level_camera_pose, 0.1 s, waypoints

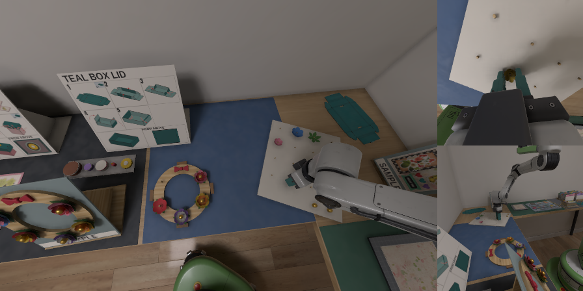R 278 550 104, 0 100 0, 91 -1 42, 25. Base. Head 29 66. Camera 575, 0 91 41, 100 0 0
R570637276500600500591499542025 B500500500 E500500

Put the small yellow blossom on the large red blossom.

R568632276500600500591500541023 B501500500 E498499
